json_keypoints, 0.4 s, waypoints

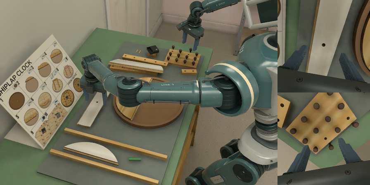R 542 -166 96, 8 0 -100, 100 0 8, 65. L 567 412 49, 0 0 -100, -86 -52 0, 76. Base. Camera -358 932 1054, 56 -47 -68, -65 -76 -1
{"right": {"points": [531.7, -166.1, 215.7, 499.3, -165.9, 92.5, 584.3, -165.8, 99.7]}, "left": {"points": [566.5, 411.9, 169.4, 525.6, 387.2, 49.4, 607.5, 436.5, 49.4]}, "base": [0.0, 0.0, 0.000]}

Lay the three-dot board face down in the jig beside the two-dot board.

{"right": {"points": [531.8, -166.0, 215.6, 499.4, -165.9, 92.5, 584.4, -165.7, 99.6]}, "left": {"points": [567.4, 411.6, 147.2, 526.5, 386.8, 27.2, 608.4, 436.2, 27.2]}, "base": [-0.2, 0.2, 0.000]}
